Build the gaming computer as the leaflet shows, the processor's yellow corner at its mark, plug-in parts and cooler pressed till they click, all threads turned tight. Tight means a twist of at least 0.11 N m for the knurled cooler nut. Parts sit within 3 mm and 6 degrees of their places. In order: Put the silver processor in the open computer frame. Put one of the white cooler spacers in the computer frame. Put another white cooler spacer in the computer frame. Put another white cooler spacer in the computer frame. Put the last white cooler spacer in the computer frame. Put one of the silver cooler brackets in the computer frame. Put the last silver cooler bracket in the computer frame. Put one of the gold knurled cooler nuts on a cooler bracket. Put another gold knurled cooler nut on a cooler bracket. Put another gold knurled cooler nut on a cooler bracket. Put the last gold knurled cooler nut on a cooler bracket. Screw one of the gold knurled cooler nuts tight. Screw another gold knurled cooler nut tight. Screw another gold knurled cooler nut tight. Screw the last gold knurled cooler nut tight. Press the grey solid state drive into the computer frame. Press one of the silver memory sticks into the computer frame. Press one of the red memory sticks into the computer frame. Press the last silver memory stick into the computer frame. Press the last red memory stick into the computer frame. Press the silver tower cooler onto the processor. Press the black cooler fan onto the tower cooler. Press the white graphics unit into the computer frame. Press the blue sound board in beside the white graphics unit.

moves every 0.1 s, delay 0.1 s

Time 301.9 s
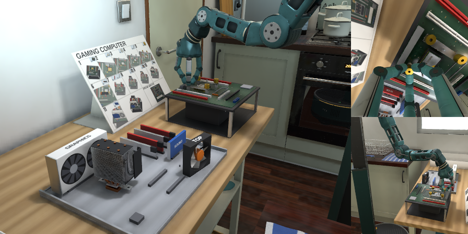C524 R510586526499600500584500446012t500485652i512507652m488507652e570532469

Rt500499500i499500500m501500500
R499499499500495499500i501500500m499500500
R499499499500489499500t500499500i501500500m499501500
R500501500500476499500t500498500i500500499m498501500
R501501500500463500500t500497500i500500499m497502500
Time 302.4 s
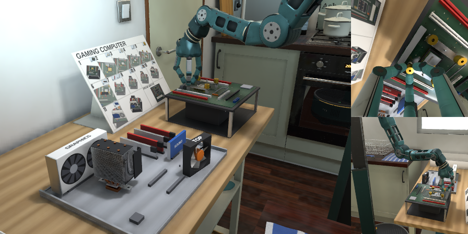C524 R510585526500600500588500452016t500484652i515509654m487508652e570531469

R501501501500452500500t500494500i506504499m494504500
R500500501500446500500t500495500i507504499
R500500501500444500500t500496500
R500500501500444500500i502501500
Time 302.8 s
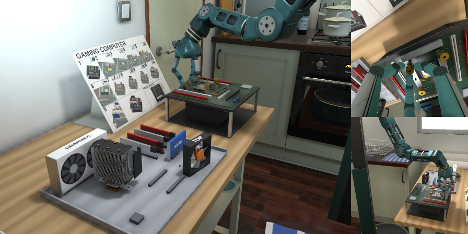C524 R510586526501600500599499514027t500478652i519511652m482511652e568527477

R500500501500444500500m499501500
R499499500500444500500
R500499499503444502500
R501499499506445503500
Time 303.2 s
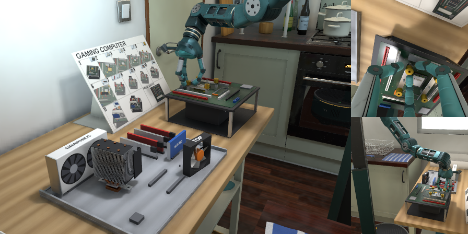C524 R510586526500600501558499582031t500477652i521512652m480512652e560514489

R501499498508445503500
R500498498508445502500
R500499498508445499500
R500499499507444497500
